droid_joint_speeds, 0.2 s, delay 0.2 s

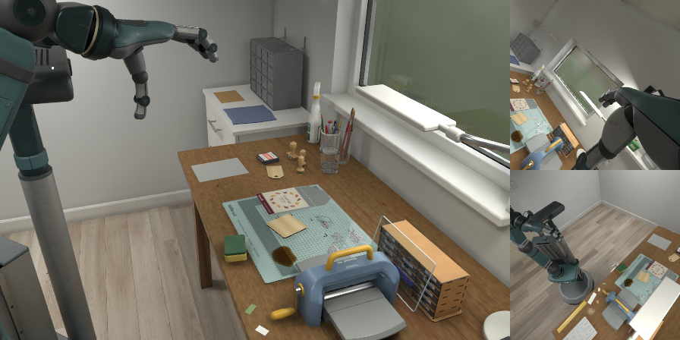R joints -68 -16 51 81 0, 161 291 653, 17 42 -89, 33 83 46, 96, tips 15 -25 115, 21 119 116, 4 118 118. Torso joints 415. Camera 559 -225 851, -40 78 -47, 89 45 -1

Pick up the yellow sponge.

[0.03, 0.05, 0.55, -0.48, -0.37, 0.00, 0.003, -0.025, -0.012, 0.000, 0.038, -0.015, 0.000, 0.014, -0.002, 0.000]
